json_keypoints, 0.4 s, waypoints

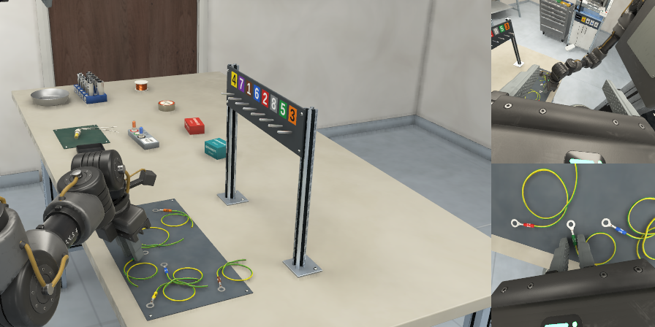R 468 -52 22, 34 9 -93, 26 -97 0, 16. L 389 195 469, -8 -94 -34, -100 7 5, 110. Camera -66 -967 666, 61 68 -40, 75 -66 3
{"right": {"points": [426.3, -63.0, 134.0, 462.9, -34.9, 21.8, 472.3, -70.0, 22.0]}, "left": {"points": [399.1, 307.3, 509.4, 324.3, 199.5, 472.1, 453.8, 190.0, 466.1]}}

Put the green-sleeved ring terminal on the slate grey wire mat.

{"right": {"points": [397.7, -70.8, 192.9, 439.4, -14.8, 85.9, 462.1, -99.6, 86.3]}, "left": {"points": [399.0, 307.5, 509.5, 324.1, 199.6, 472.2, 453.6, 190.1, 466.3]}}
